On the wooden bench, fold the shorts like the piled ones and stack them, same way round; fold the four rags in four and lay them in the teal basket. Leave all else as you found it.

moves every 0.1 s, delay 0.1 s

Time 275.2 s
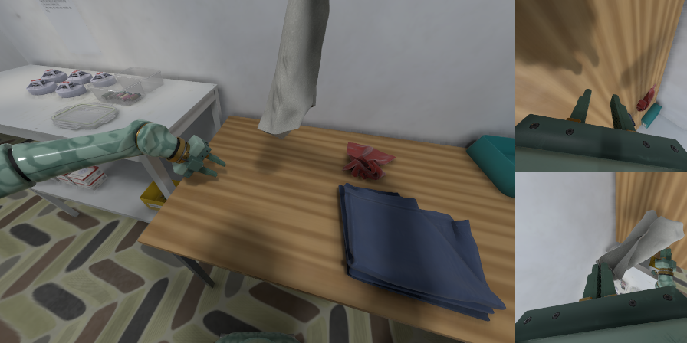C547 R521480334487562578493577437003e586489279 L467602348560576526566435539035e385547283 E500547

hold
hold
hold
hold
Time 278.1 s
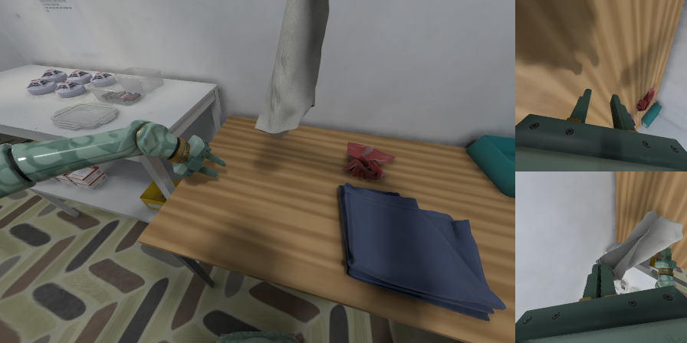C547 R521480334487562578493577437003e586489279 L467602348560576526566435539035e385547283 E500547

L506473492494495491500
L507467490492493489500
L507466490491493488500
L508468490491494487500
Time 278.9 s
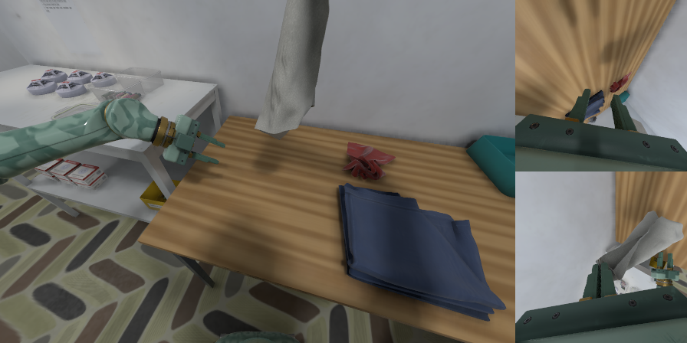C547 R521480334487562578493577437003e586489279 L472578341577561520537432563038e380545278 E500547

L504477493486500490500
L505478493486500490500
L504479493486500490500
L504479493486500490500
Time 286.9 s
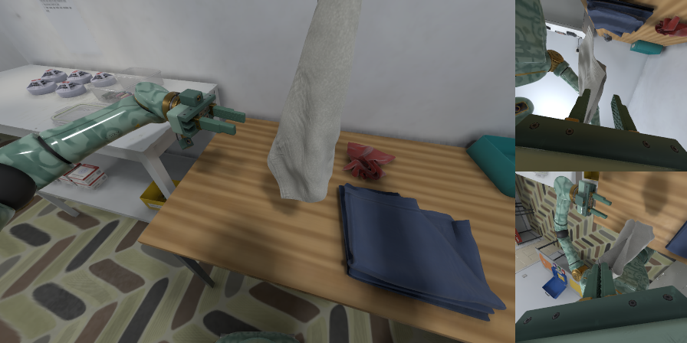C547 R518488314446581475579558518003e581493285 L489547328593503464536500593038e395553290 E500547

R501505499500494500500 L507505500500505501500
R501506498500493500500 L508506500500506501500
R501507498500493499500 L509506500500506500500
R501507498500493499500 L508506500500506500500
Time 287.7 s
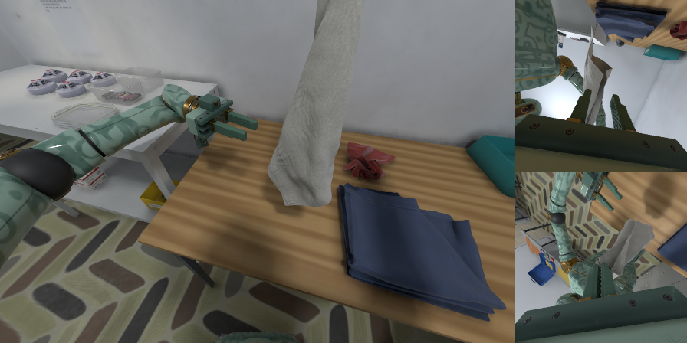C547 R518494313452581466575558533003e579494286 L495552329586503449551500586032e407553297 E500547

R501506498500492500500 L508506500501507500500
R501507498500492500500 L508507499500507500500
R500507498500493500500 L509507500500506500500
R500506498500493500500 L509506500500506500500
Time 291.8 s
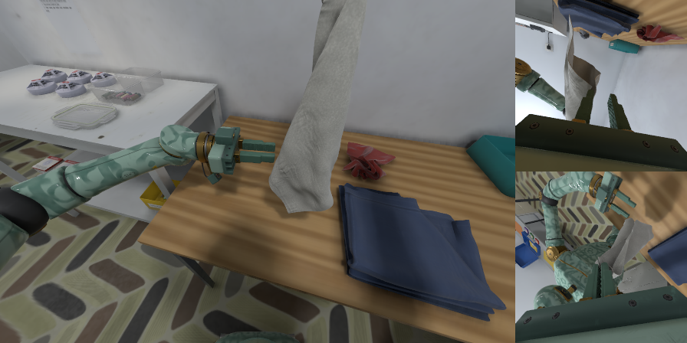C547 R519499312461581456566558548003e577493287 L508562322600502492508500600026e394565286 E500547

hold
hold
hold
hold
hold
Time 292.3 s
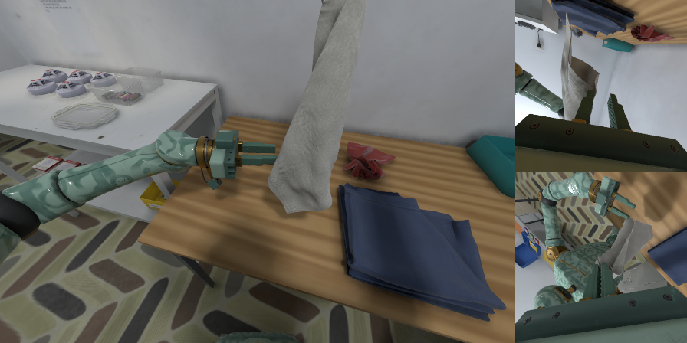C547 R519499312461581456566558548003e577493287 L508562321600502498502500600026e392565284 E500547

L502504498
L504508497
L508511496
L511512495
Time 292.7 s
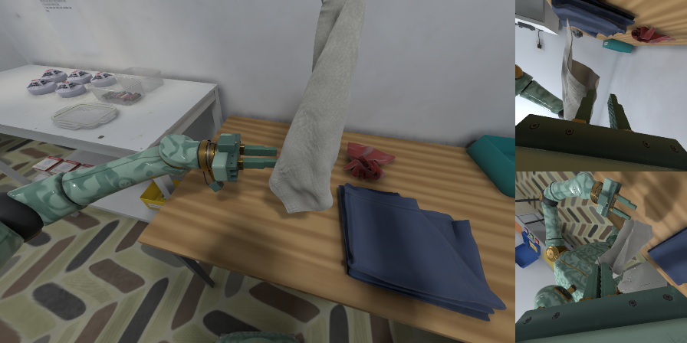C547 R519499312461581456566558548003e577493287 L509565321600502498502500600026e393566284 E500547

L513509495
L515505496
L518501498
L520499498
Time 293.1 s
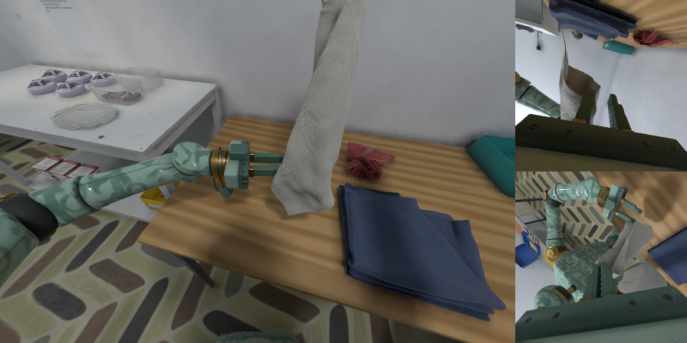C547 R519499312461581456566558548003e577493287 L516568319600502498502500600026e396569286 E500547

L517498499
L510497499
L504494499
L502491499
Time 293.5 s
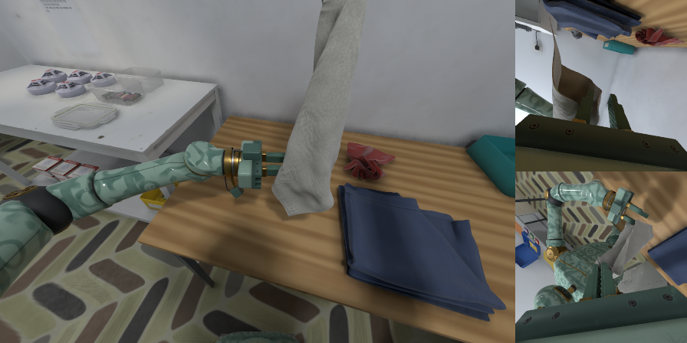C547 R519499312461581456566558548003e577493287 L522568319600502498502500600026e401568289 E500547

L501490499
L500491499
hold
L500498500
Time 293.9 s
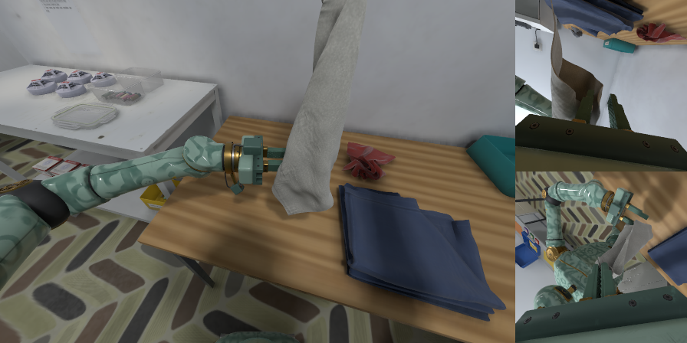C547 R519499312461581456566558548003e577493287 L522564319600502498502500600026e401565290 E500547

hold
hold
hold
L500500499
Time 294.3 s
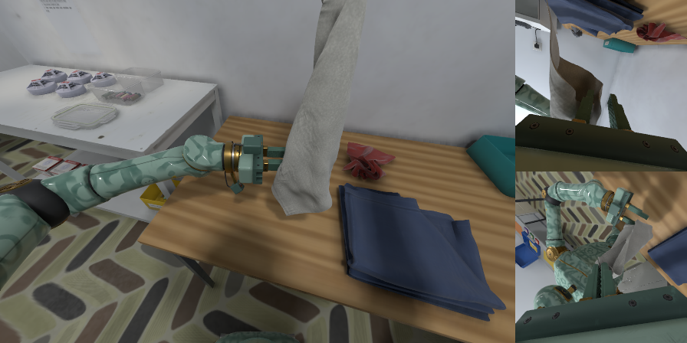C547 R519499312461581456566558548003e577493287 L522564319600502498502500600026e401565290 E500547

hold
hold
hold
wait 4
L500497498500500500494
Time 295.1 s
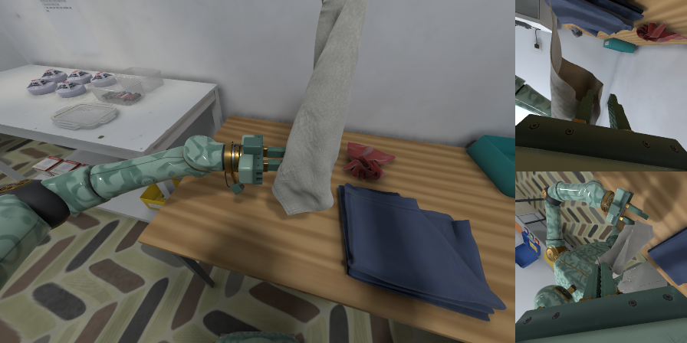C547 R519499312461581456566558548003e577493287 L522564319600502498502500600026e401565290 E500547

L500495497500500500484
hold
L500498499
hold
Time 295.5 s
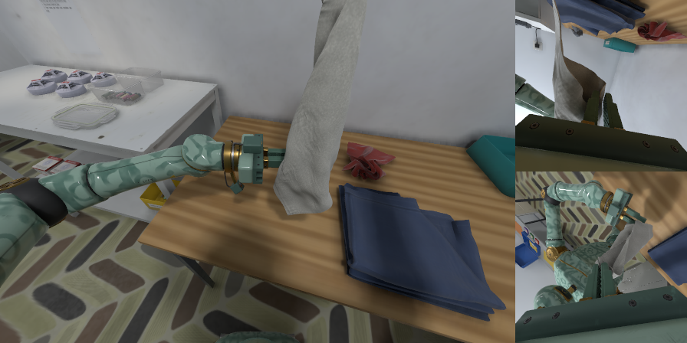C547 R519499312461581456566558548003e577493287 L522563318600502498502500600010e401564290 E500547

L500499499500500500495
L500500499500500500495
hold
hold
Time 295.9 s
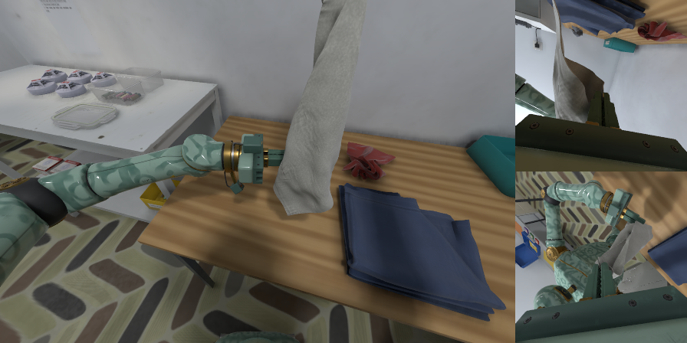C547 R519499312461581456566558548003e577493287 L522563318600502498502500600002e401564290 E500547

hold
L500499499
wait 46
R501499498503498502500 L498499501501500501500
R501499496506495503500 L495498502502501502500
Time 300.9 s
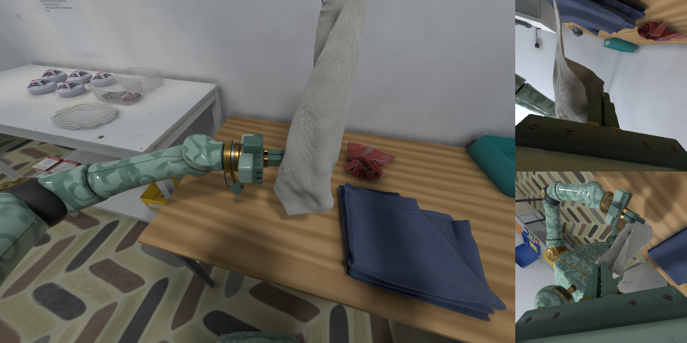C547 R519499312461581456566558548003e577493287 L522563318600502498502500600002e401564290 E500547

R502500493509491504500 L493497502503502504500
R502500491511489506500 L491496503504502506500
R503500491512489506500 L491496504504502506500
R504500491513489506500 L491496504504502506500
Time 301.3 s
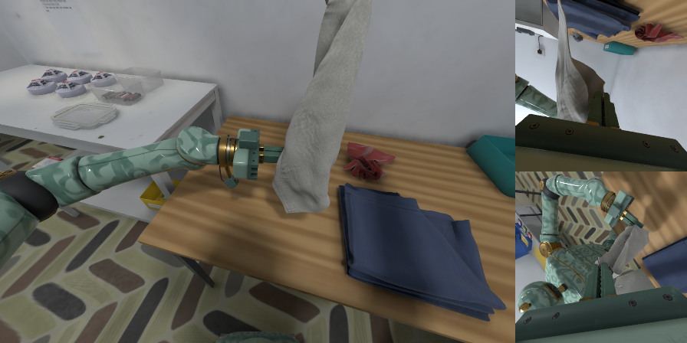C547 R519500310460584462556555562003e582495286 L519562319600508496504496600002e399559291 E500547

R503500491513488506500 L490496504504503506500
R502500491512488506500 L490496504503503507500
R502501492512488506500 L490496504503502507500
R503501492512488505500 L490495504504502506500
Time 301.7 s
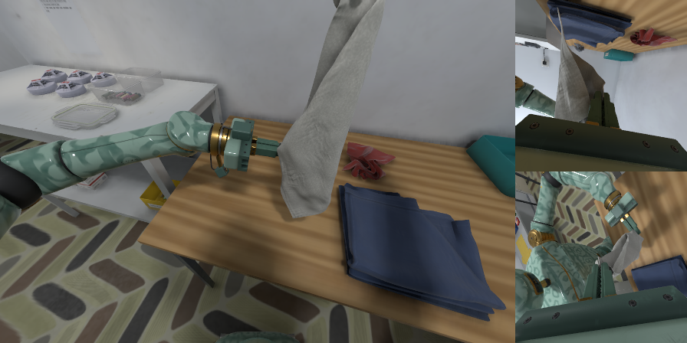C547 R521500306458586472539545580003e588497285 L515560321598517493509491599002e397552292 E500547

R503502492512487503500 L490496504504503506500
R502503492513487502500 L490496504504503506500
R502503492513487502500 L490496504504502507500
R503504492512487502500 L490496504504502507500
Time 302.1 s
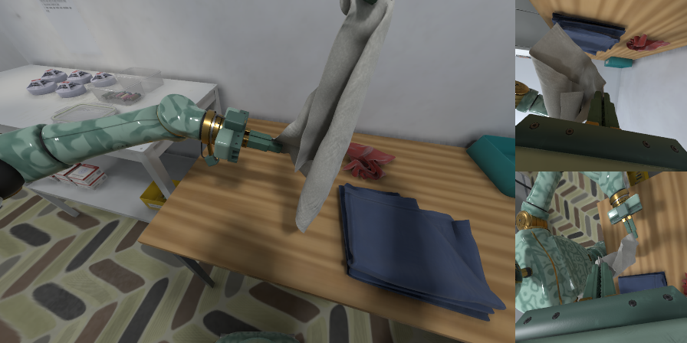C547 R522501303458589481521530593003e593499284 L511559324596527491513487598002e396545292 E500547

R503505493512487502500 L490495504504503506500
R502506493512487502500 L490495505504503506500
R502506493512487502500 L490496505504502507500
R502506493512486501500 L490496504504502507500
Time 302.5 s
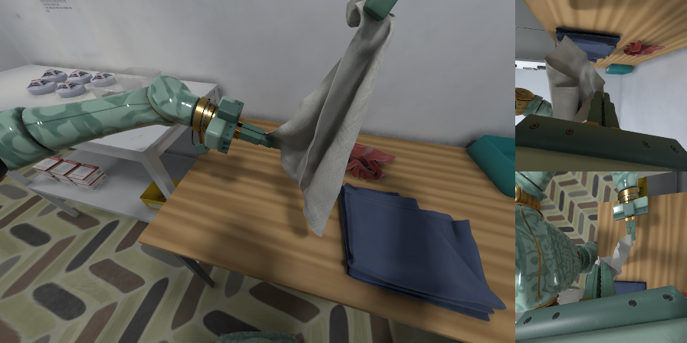C547 R523504300458590491498510600003e598501282 L505557326592538489519482597002e395537292 E500547

R501506493512486500500 L490496504504503506500
R501506494511486499500 L490496504504503506500
R501507494511486498500 L490497504504502507500
R501508494512486498500 L489496504504502507500
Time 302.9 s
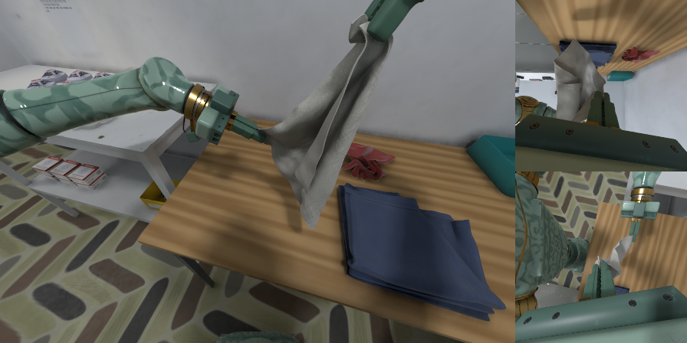C547 R524507298459591498477492597003e601502281 L501555328587547488524478595002e395532291 E500547

R501508494512486498500 L489495504504503507500
R501509495511486498500 L490496505504503507500
R500509496511487498500 L490496505504503506500
R500509496511487498500 L490496504504502506500
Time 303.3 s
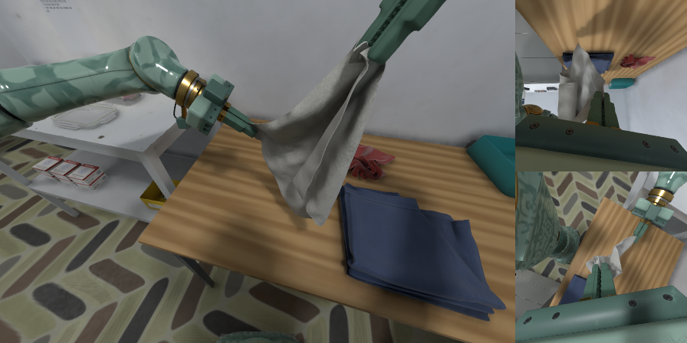C547 R524511296461592506457476587003e603504280 L496554330582556488530476592002e396527291 E500547

R499510496510486496500 L490496504505502507500
R499510496510486495500 L490495504504503507500
R499511496510485495500 L489496504504503507500
R499511496510485494500 L490496504504503506500
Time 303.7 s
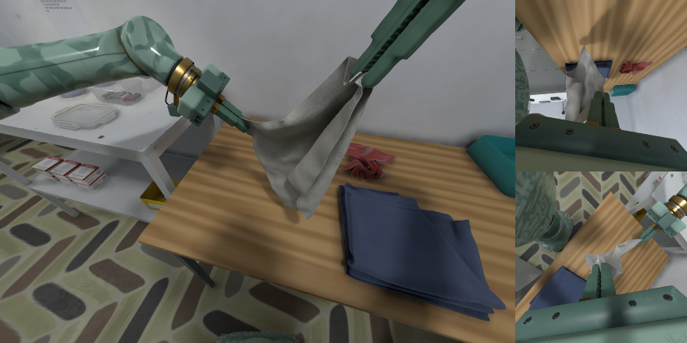C547 R524515294464592513441467574003e604504280 L492552332576564489536473590002e396523291 E500547

R499511497510486494500 L490495505504502506500
R498511497509486495500 L489496504504502507500
R499512497509486494500 L489496504504502507500
R499513498509486494500 L490496504504503507500
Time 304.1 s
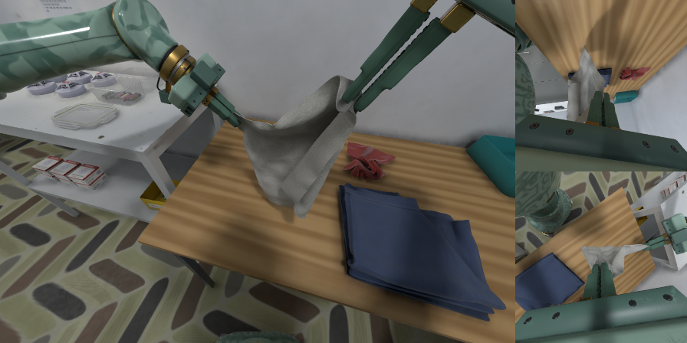C547 R523521293469593520422463551003e604505280 L487550334568572490542472586002e398518290 E500547

R498513499508485493500 L490496504504503507500
R498513499507486492500 L490495505504502507500
R497513499508486491500 L489495505504502506500
R497513499508486491500 L489496504504503506500
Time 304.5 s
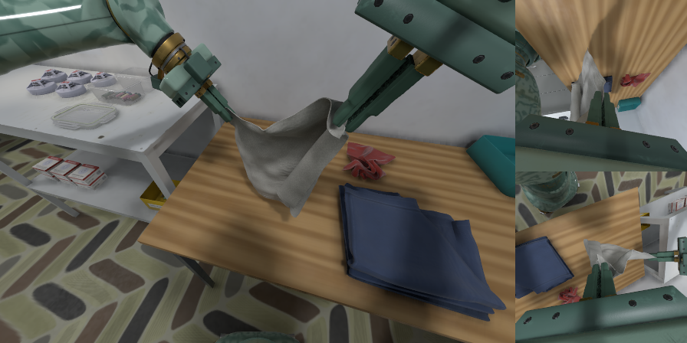C547 R522526293474593525411467531003e603504280 L483549336561579492548471583002e399514290 E500547

R496514500507485492500 L489496504504503507500
R496515500507485492500 L490496504504502507500
R496514500507486491500 L491496504504502507500
R496514500506486490500 L490496504504503507500
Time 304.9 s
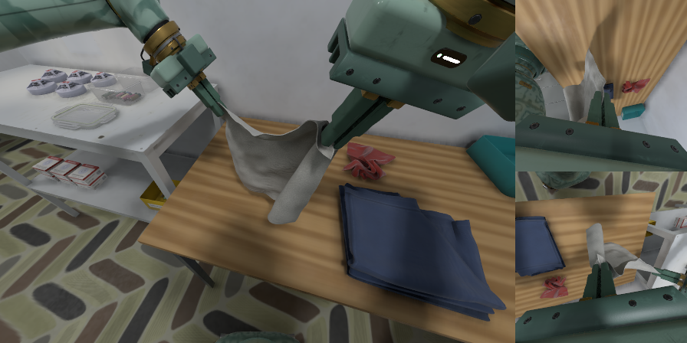C547 R521533293480593530403477507003e601504281 L478547338553584495553471580002e400511289 E500547

R495514501505486490500 L489495504504503506500
R495515502505487490500 L489496505504502506500
R494515502505486489500 L490496505504502507500
R494515502504486489500 L490496504504503507500
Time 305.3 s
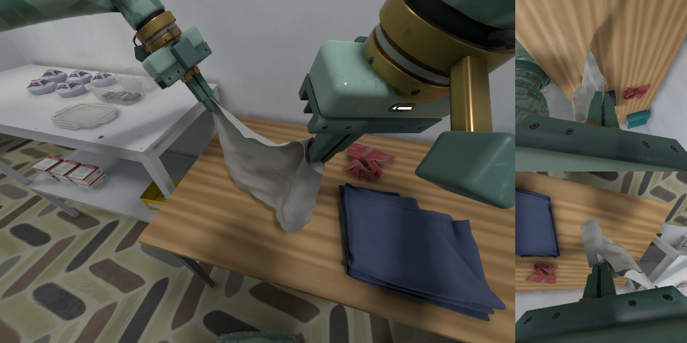C547 R519540294487593535402492484003e597502283 L474546341545589498559472576002e402507288 E500547

R494516504504487489500 L490495504504503506500
R493516504504487489500 L490496504504502506500
R494512503503489491500 L492497503504502505500
R496508502503492494500 L494497501503501504500
